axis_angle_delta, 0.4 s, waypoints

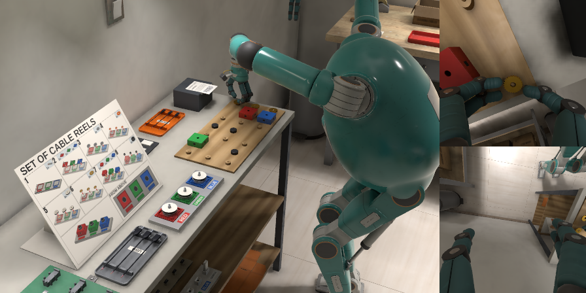R 334 -508 275, 0 0 -100, 0 100 0, 126, tips 0 -75 146, 12 74 147, -12 74 147. L 488 -152 27, 0 0 -100, 74 -67 0, 30, tips 0 24 130, 12 -23 131, -12 -23 130. Base. Camera 58 1808 1058, 21 -82 -53, -97 -25 0

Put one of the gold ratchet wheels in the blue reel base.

right position: 0.0 0.0 0.0
left position: 0.0 0.0 -1.1; gripper: 1.9; thumb: 0.0 -0.5 0.0; index: 0.0 0.5 0.0; middle: 0.0 1.0 0.1
base: 0.0 0.0 0.0
